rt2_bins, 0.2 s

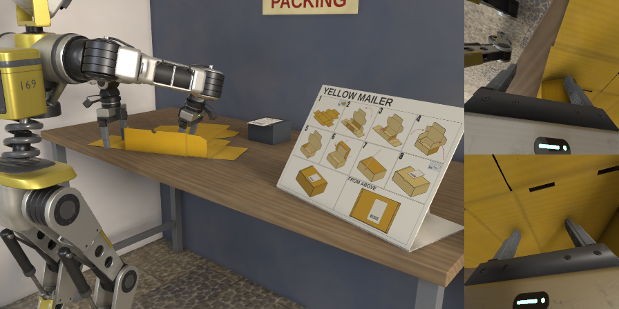R 514 -136 17, -5 31 -95, -99 -15 0, 90. L 344 37 34, 1 -5 -100, 99 14 0, 96. Base. Camera -803 -1037 438, 84 45 -29, 47 -88 -1

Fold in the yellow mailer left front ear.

0 128 128 128 128 128 128 46 134 110 128 120 127 128 60 128 128 128
